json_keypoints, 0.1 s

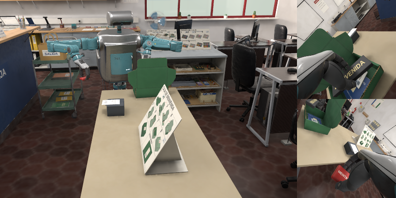R 432 -339 163, 0 0 -100, 87 50 0, 40, tips 15 8 124, 21 63 126, 4 63 126. L 447 111 163, 0 0 -100, -91 42 0, 35, tips 15 -16 125, 21 -65 126, 4 -66 126. Base. Camera 2212 -447 715, -87 29 -39, 32 95 0
{"right": {"points": [431.5, -338.5, 282.8, 405.8, -353.7, 162.8, 457.9, -323.6, 162.9], "thumb": [15.0, 7.9, 124.4], "index": [21.0, 62.9, 126.0], "middle": [4.3, 63.3, 125.5]}, "left": {"points": [446.8, 111.4, 282.8, 421.8, 123.0, 162.8, 471.8, 99.9, 162.8], "thumb": [14.7, -15.5, 124.8], "index": [21.3, -65.4, 125.8], "middle": [4.0, -65.8, 125.8]}, "base": [0.0, 0.0, 0.000]}

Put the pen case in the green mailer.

{"right": {"points": [432.1, -338.3, 282.6, 412.5, -349.9, 162.7, 452.0, -327.1, 162.6], "thumb": [15.4, 22.0, 123.4], "index": [20.6, 54.7, 123.1], "middle": [3.7, 58.5, 123.8]}, "left": {"points": [446.9, 111.4, 282.7, 429.0, 119.7, 162.7, 465.4, 103.0, 162.8], "thumb": [15.9, -28.9, 122.5], "index": [21.1, -58.2, 123.8], "middle": [4.1, -61.7, 124.2]}, "base": [9.3, 56.5, -0.050]}
